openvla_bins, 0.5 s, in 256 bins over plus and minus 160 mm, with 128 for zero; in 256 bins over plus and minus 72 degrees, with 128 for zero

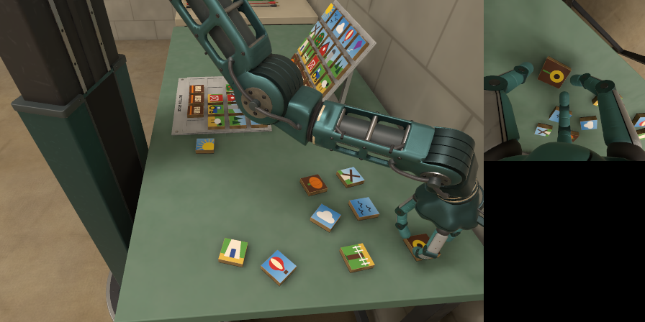R 339 152 595, -2 72 70, -98 11 -14, 55, tips 0 -64 153, 17 10 153, -20 12 153. Base. Camera 1378, 1 -72 -69

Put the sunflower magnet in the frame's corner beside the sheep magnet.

126 133 133 127 128 128 90 128 128 128 128 128 128 128 128 128 128 128 128
